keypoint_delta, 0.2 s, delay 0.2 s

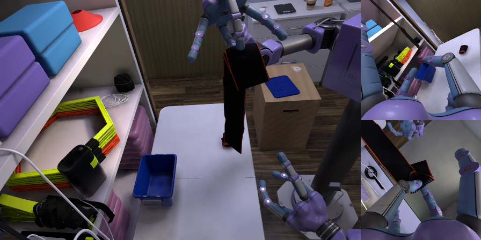R 105 313 570, 20 46 -86, 10 -89 -45, 1, tips 0 -9 180, 116 0 177, -2 12 181, -126 0 173. L 186 717 416, -54 0 84, 84 0 54, 34, tips 0 26 179, 146 0 157, 0 -27 179, -146 0 157. Camera 1140, -10 69 71, 99 15 0

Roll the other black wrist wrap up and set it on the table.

R500500500500496498499504502t500510494i500500500m503483490r498500498 L500500500496500498504500502t500500500i501500500m500500500r500500500
